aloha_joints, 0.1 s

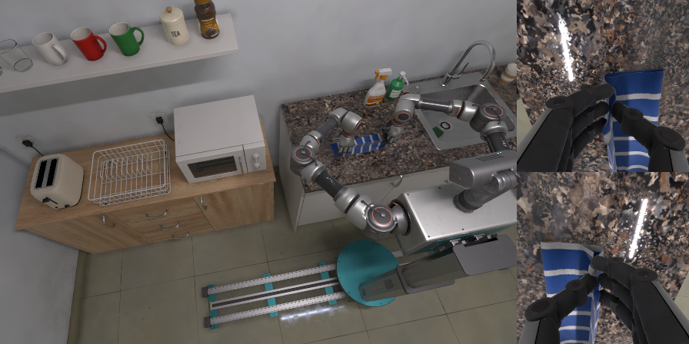R joints 86 25 -94 83 -92 85 46, 558 -94 992, -3 -1 -100, -98 -20 3, 0, tips 0 -16 145, 23 -3 145, 0 2 147, -23 -2 145. L joints 85 35 -92 89 -93 86 45, 552 164 993, -2 0 -100, 99 -15 -2, 1, tips 0 18 143, 23 2 145, 0 0 146, -23 2 145. Torso joints 768. Base. Camera -165 688 2270, 47 -4 -88, -19 -98 -5
[1.484, 0.611, -1.609, 1.548, -1.622, 1.497, 0.786, 0.01, 0.000, 0.018, 0.143, 0.023, 0.002, 0.145, 0.000, 0.000, 0.146, -0.023, 0.002, 0.145, 1.500, 0.434, -1.636, 1.444, -1.604, 1.489, 0.808, 0.00, 0.000, -0.016, 0.145, 0.023, -0.003, 0.145, 0.000, 0.002, 0.147, -0.023, -0.002, 0.145, 0.768, 0.000, 0.000, 0.000]

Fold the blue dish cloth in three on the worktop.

[1.466, 0.569, -1.605, 1.423, -1.607, 1.502, 0.851, 0.00, 0.000, 0.016, 0.142, 0.023, 0.002, 0.145, 0.000, 0.001, 0.145, -0.023, 0.002, 0.145, 1.480, 0.392, -1.632, 1.308, -1.583, 1.495, 0.869, 0.00, 0.000, -0.012, 0.143, 0.023, -0.003, 0.145, 0.000, -0.004, 0.145, -0.023, -0.002, 0.145, 0.768, 0.000, 0.000, 0.000]
